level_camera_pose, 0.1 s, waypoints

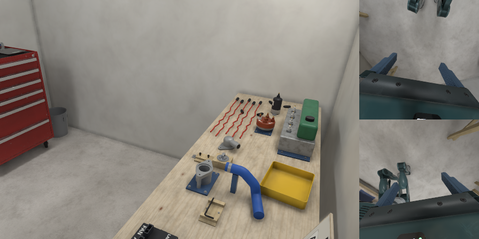R -663 419 543, 0 100 0, 56 0 -83, 110. L -719 421 932, 0 100 0, -56 0 83, 110. Base. Camera 1480, 1 43 90, 100 -3 0
R334605386500600500556500417110 L320605483500600500444500583110 B500500500

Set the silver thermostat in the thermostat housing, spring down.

B568518453
